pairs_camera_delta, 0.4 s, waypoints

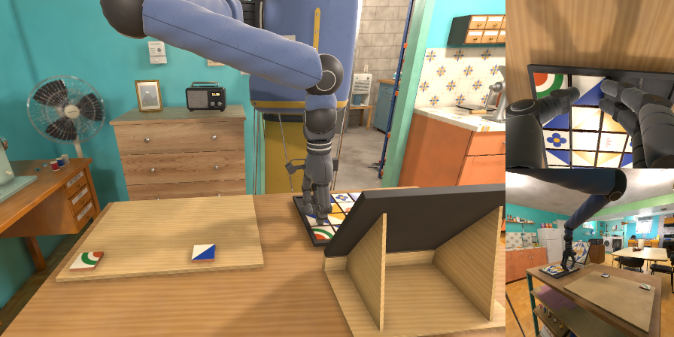R 177 120 742, 7 92 39, -8 -38 92, 29, tips 0 -26 176, 15 25 178, -15 25 178. Camera 1296, -2 -92 -39

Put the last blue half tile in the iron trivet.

position x=+0 y=-3 z=-2 rotation rx=+0.0 ry=+0.0 rz=+0.1 grip=+7 thumb thumb_x=+0 thumb_y=-4 thumb_z=+0 index index_x=+0 index_y=+3 index_z=+0 middle middle_x=+0 middle_y=+3 middle_z=+1
